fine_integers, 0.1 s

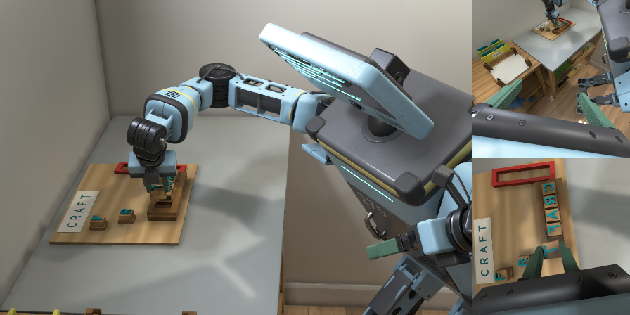R 468 -457 95, -20 -38 -91, -88 47 0, 32. L 352 310 331, 18 -76 -62, -97 -3 -24, 110. Base. Camera 1004 1005 993, -41 -78 -47, -88 48 -4
46797,-45688,9519,14121,-23575,3158,3195,35220,31013,33057,16933,-18403,10511,11000,0,0,0

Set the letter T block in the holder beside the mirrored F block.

45719,-46026,9029,13205,-24027,2954,2395,35196,31000,33086,16932,-18402,10509,11000,-4,-19,-1
